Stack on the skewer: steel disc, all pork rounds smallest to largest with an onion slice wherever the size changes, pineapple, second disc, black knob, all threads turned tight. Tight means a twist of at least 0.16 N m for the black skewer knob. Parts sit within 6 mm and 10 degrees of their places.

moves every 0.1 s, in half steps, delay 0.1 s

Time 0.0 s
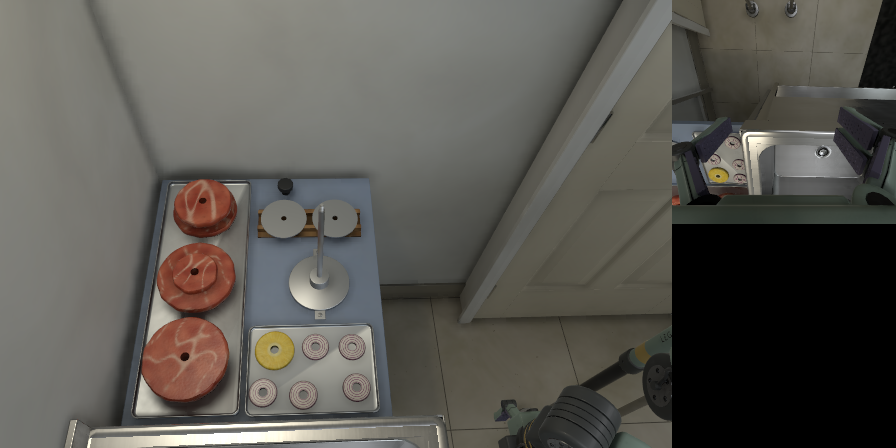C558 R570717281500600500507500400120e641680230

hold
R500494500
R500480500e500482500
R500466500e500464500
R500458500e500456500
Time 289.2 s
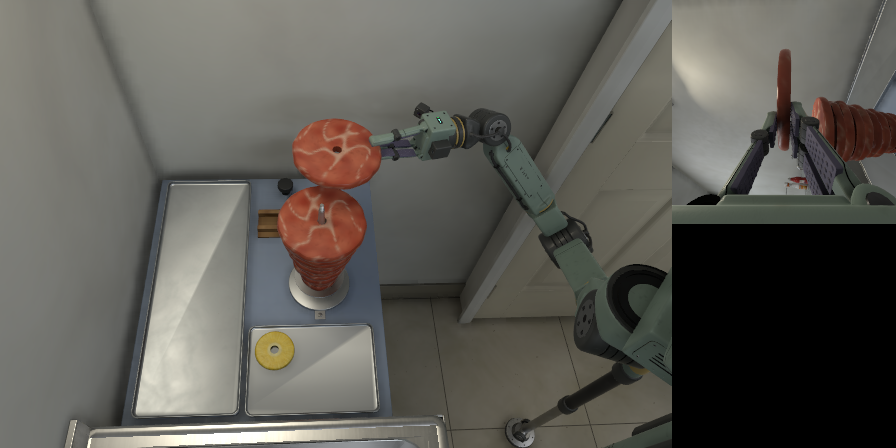C558 R521690411407492465493600496015e637757407

R476496424503486496500
R483522442503492495500
R490528459503496496500
R495518475
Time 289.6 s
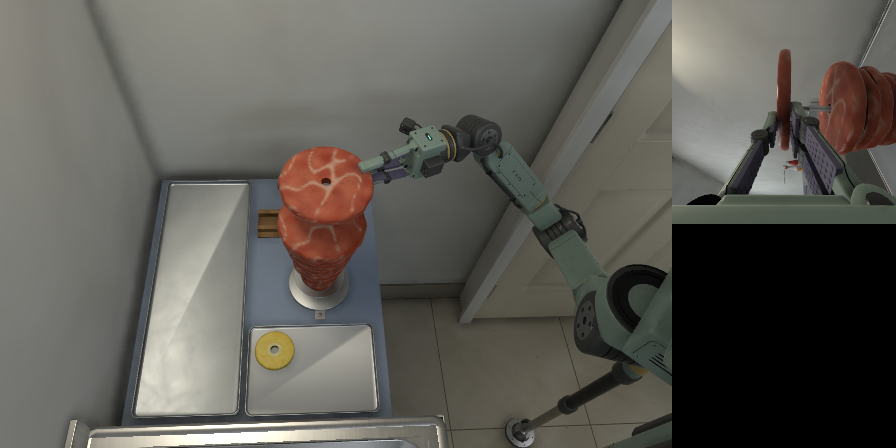C558 R516691396410497456497600498015e635756408

R498506489
R499500496
hold
hold
R502498500499500504500
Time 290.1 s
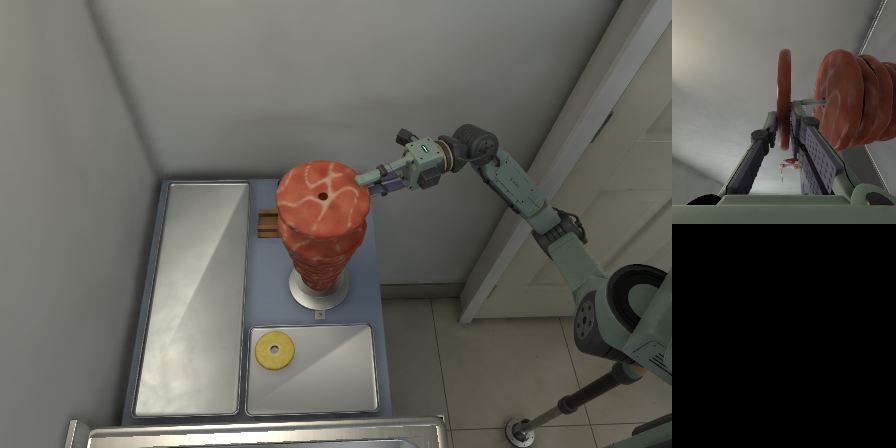C558 R515693393410497456498600499015e635757408

hold
R500498500
hold
hold
hold
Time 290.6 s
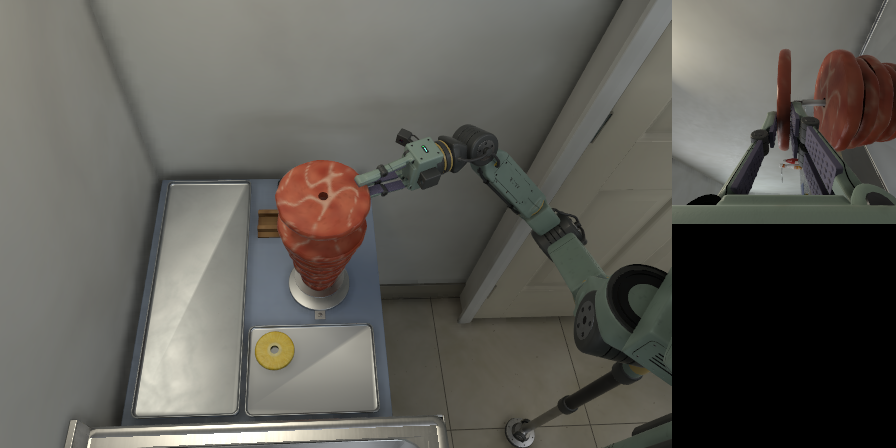C558 R515693394410497456497600499015e635757408

hold
R500496500
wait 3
R500510498
R499524496
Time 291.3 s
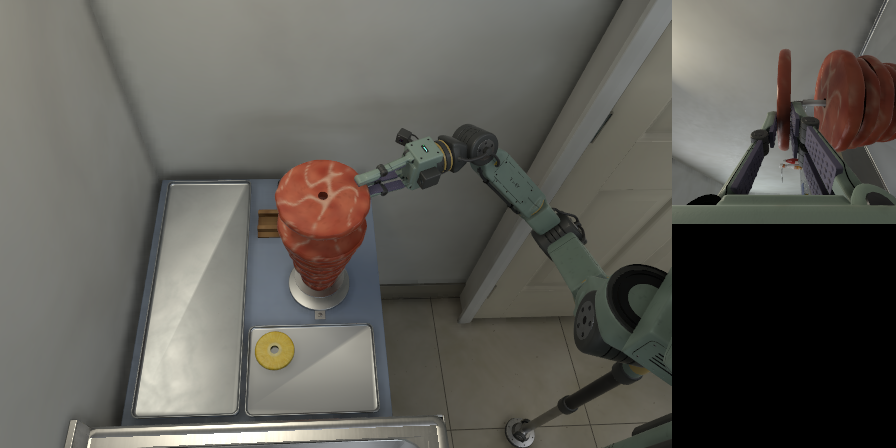C558 R515693394410497456497600499015e635758407

R498534498
R498538498
R500536500
R500530500500500498510
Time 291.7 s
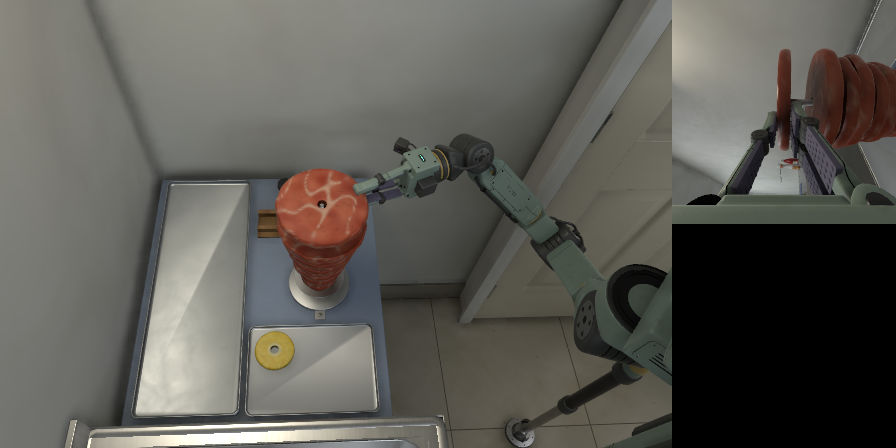C558 R515701393410496456497600499015e635764403

R500516500500500498507
R500504498
hold
hold
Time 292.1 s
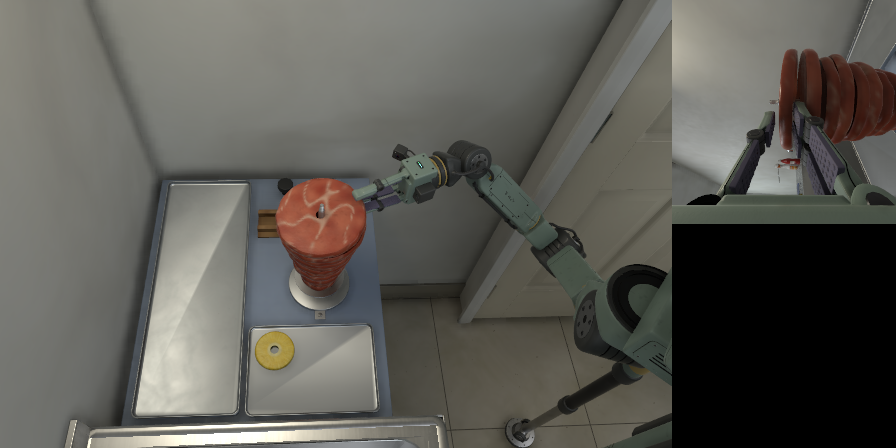C558 R515704393410498456498600499023e636765402

hold
R513500507
R528500514
R546498524
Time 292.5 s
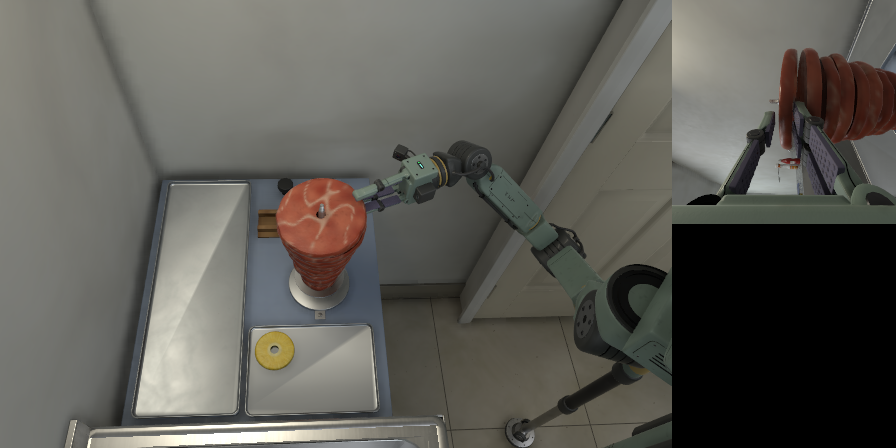C558 R517704394410497456498600499023e637765401

R558498524502498500500
R564504505510494500500
R555514472522492500540
R534518442531490498540
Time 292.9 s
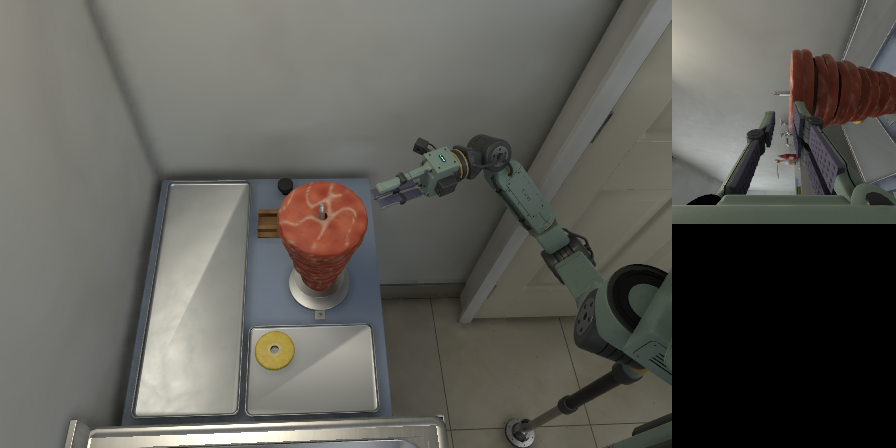C558 R528704397411499454497600502023e643767398

R514522421535488497540
R498524416535488497540
R491524421535488497540
R486524426535490497540
